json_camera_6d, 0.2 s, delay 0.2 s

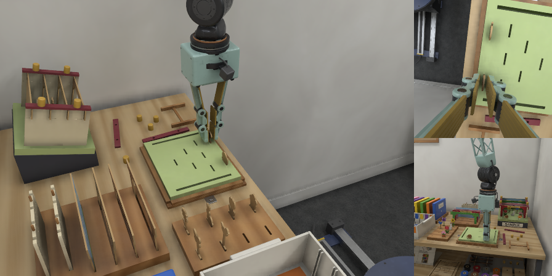R 5 -18 1010, 0 81 59, -92 23 -33, 15. Base. Camera 639, 1 -81 -59
{"arm": {"position": [0.005, -0.018, 1.010], "rotation": [0.403, 0.542, -0.738, -0.915, 0.235, -0.328], "gripper": 0.015}, "base": [0.000, 0.000, 0.000]}

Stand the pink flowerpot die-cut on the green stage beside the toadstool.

{"arm": {"position": [0.009, -0.046, 0.981], "rotation": [0.403, 0.542, -0.738, -0.915, 0.234, -0.328], "gripper": 0.015}, "base": [0.000, 0.000, 0.000]}
